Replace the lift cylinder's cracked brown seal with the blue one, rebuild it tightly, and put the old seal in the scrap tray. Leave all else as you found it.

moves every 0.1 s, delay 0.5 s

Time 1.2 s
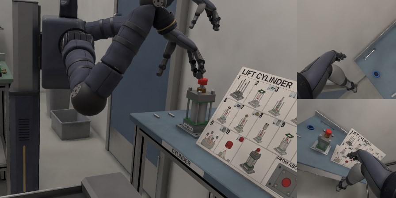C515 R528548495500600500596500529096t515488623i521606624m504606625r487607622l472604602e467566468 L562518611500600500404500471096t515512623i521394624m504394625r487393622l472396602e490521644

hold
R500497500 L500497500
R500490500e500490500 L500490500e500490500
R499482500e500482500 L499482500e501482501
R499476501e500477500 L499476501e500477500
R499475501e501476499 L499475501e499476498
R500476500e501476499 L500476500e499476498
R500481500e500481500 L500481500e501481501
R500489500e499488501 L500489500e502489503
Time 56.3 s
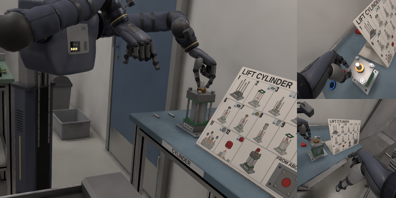C515 R499546513514597522585500447072t515488623i515606624m506544574r490540566l479539560e421525456 L558567554497598480401500515006t515468624i516439625m507455563r490458556l478458551e534516649

L501503498499538500500e505524485
L500502499499528500500t500501500m500500501
Lm500500502r500502502l500501501
L500500501500503500500t500501500i500500501r500501504l500500502
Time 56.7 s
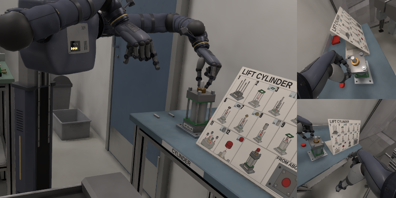C515 R499546513514597522585500447072t515488623i515606624m506544574r490540566l479539560e421525456 L558567554485598487432499573007t515468624i516438625m507455563r490458556l478458551e532519657

Lt500501500i500499501m500503504l500501503
Lm499501504r500499505l501503504
Lt500499500i500501500m499501509r500501507l501502507
Lt500495500i500504500
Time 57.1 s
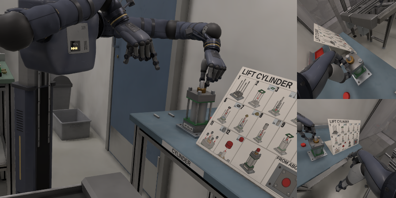C515 R499547513514597522585500447072t515488623i515606624m506544574r490540566l479539560e421525456 L558568553480598495478500598007t515469624i516438624m507455563r490458556l478458551e534527652

hold
Lt500496500i500505500
Lt500499500i500501500
Lt501493498i501507498m500500499r500500499l500500499
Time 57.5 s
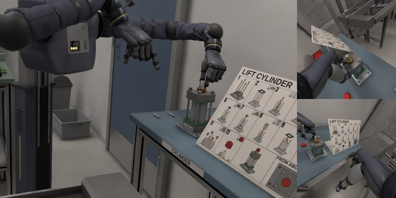C515 R499546513514597522585500447072t515488623i515606624m506544574r490540566l479539560e421525456 L558568554480598496479500598008t515470624i516437625m507457567r490459560l478460554e534527652

Lt501487496i502513495m500500497r500500497l501500497
Lt502484494i503517493
L500499500500499500500i503516494m500500497r500500497l501499497
L500499500500488500500t502484494i503516494m500500497r500500497l501500498
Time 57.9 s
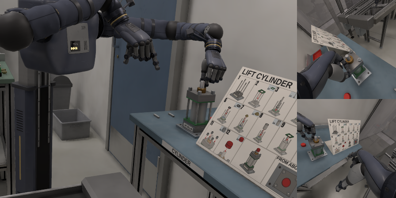C515 R499546513514597522585500447072t515488623i515606624m506544574r490540566l479539560e421525456 L558568554480598496479500598003t515466625i516440626m506457574r490460566l479461560e534527652

L500499501500472500500m500500497l500500498
L499499502500462500500t502483494m500500497r500500497l500500498
L499499502500460500500m500500497l500500498
L499500501500460500500m500500497r500499497l500499498e500496499
L499500501500458500500
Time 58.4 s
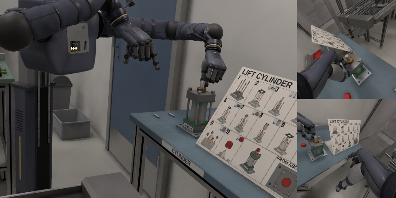C515 R499546513514597522585500447072t515488623i515606624m506544574r490540566l479539560e421525456 L558568554480598496479500598001t515465624i516442625m506456571r490460563l479460557e534527652

L499499501500454500500t503484495m500500497r500499498l500499498
L499500501500451500500
L498500500500447500500e505491455
L498500500501444500500m500499499r499499499l500499499
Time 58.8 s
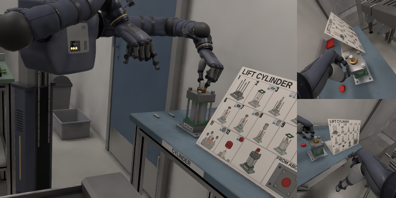C515 R499546513514597522585500447072t515488623i515606624m506544574r490540566l479539560e421525456 L558568554485598486429500571000t514464624i517442625m506456567r490460559l479460554e532523657

L499500500501442500500e500494440
L499500499501447500500e495484444
L499499500501468500500t503483494r500498499
hold
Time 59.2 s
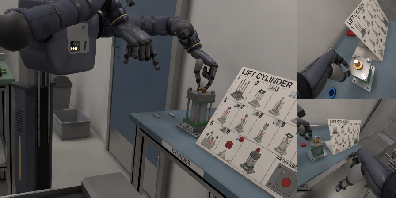C515 R499546513514597522585500447072t515488623i515606624m506544574r490540566l479539560e421525456 L558568554496598479402500518001t515465624i517442625m506456564r490459557l478459552e534522650

L500500501500498501500
hold
hold
L501498501500512500500t502488496i501511496
